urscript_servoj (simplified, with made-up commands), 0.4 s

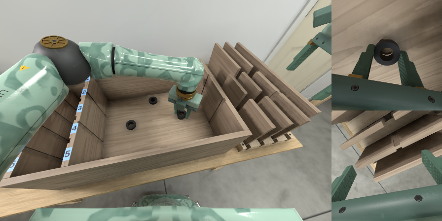R joints 123 72 -87 108 -129 139 -101, 451 -381 237, 0 1 -100, 100 -6 -1, 110. L joints 106 -1 -104 83 120 -91 83, 478 -68 33, 0 -1 -100, -47 -88 1, 40. Torso joints 214. Base. Head 0 54. Camera 195 0 451, 58 0 -81, 0 -100 0
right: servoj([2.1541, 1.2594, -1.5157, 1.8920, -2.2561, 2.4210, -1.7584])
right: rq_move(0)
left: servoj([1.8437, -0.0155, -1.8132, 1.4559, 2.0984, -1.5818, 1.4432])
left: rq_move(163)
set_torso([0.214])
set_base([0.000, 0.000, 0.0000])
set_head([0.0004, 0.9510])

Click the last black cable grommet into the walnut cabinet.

left: servoj([1.8101, -0.0197, -1.8268, 1.4430, 2.0587, -1.5589, 1.4331])
left: rq_move(186)
set_base([0.000, 0.000, -0.0004])
